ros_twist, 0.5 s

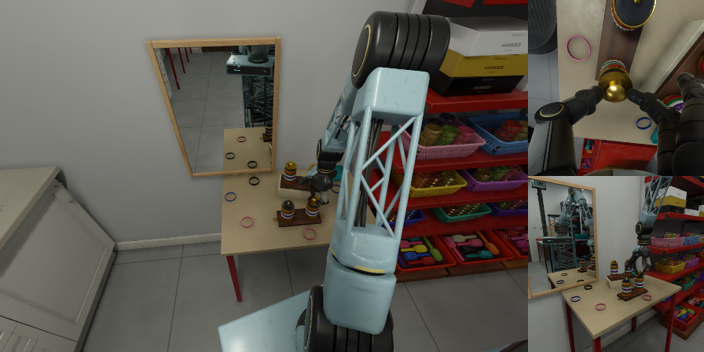R 563 -273 155, 5 -1 -100, 100 -6 5, 34, tips 0 -31 176, 30 97 176, 0 27 178, -30 97 175. Base. Camera 17 175 956, 66 -24 -71, -34 -94 0

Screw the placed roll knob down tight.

twist: {linear: {x: 0.000, y: 0.000, z: 0.000}, angular: {x: 0.00, y: 0.00, z: 0.00}}
gripper: {position: 0.049}
thumb: {thumb_x: 0.000, thumb_y: -0.004, thumb_z: 0.000}
index: {index_x: 0.000, index_y: 0.038, index_z: -0.026}
middle: {middle_x: 0.000, middle_y: 0.005, middle_z: 0.000}
ring: {ring_x: 0.000, ring_y: 0.038, ring_z: -0.026}
cmd_vel: {linear: {x: 0.000, y: 0.000}, angular: {z: 0.000}}
